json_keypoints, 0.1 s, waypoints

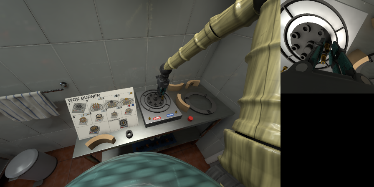R 695 -285 118, 0 0 -100, 10 -100 0, 23. Base. Camera 132 -14 680, 72 -11 -69, -16 -99 0
{"arm": {"points": [694.9, -285.4, 237.7, 693.2, -263.9, 117.8, 697.2, -306.5, 117.7]}, "base": [0.0, 0.0, 0.000]}

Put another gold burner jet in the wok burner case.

{"arm": {"points": [695.5, -283.8, 255.4, 693.7, -262.4, 135.4, 697.8, -305.0, 135.4]}}
